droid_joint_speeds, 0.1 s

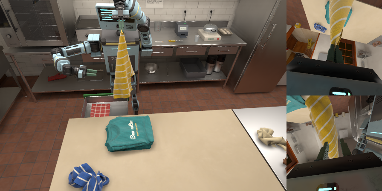R joints 100 72 -84 105 163 -60 -80, 431 -214 1194, -2 98 -21, -100 -2 0, 37. L joints 158 -5 -79 37 -86 110 -136, 462 15 1547, 58 0 -82, 0 100 0, 3. Torso joints 489. Base. Camera 1627 15 2004, -74 10 -67, 11 99 3

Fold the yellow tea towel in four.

[0.00, 0.00, 0.00, 0.01, 0.00, 0.00, 0.00, 0.67, 0.00, 0.01, 0.00, 0.01, 0.00, 0.00, 0.01, 0.96, 0.000, -0.014, 0.163, -0.01]
